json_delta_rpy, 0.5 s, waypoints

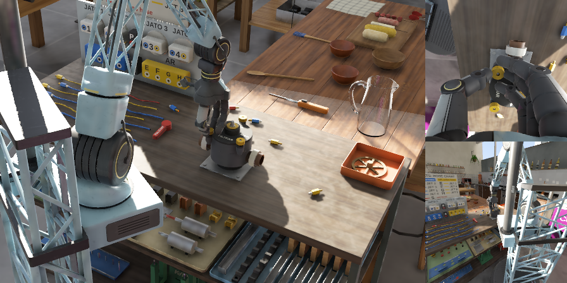R 505 236 973, 0 0 -100, 84 54 0, 21, tips 0 -19 175, 30 9 175, 0 25 179, -30 9 175. Base. Camera -321 -1158 2010, 43 71 -56, 87 -50 4

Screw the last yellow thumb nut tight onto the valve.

{"arm": {"position": {"x": 0.0, "y": 4.6, "z": -2.3}, "rotation": {"roll": 0.0, "pitch": 0.1, "yaw": -56.6}, "grip": 0.04, "thumb": {"thumb_x": 0.0, "thumb_y": 10.9, "thumb_z": -4.0}, "index": {"index_x": 0.0, "index_y": 2.2, "index_z": 1.2}, "middle": {"middle_x": 0.0, "middle_y": -17.0, "middle_z": -5.0}, "ring": {"ring_x": 0.0, "ring_y": 3.0, "ring_z": 0.2}}, "base": {"forward": 0.1, "left": 0.1, "turn_left": 0.0}}
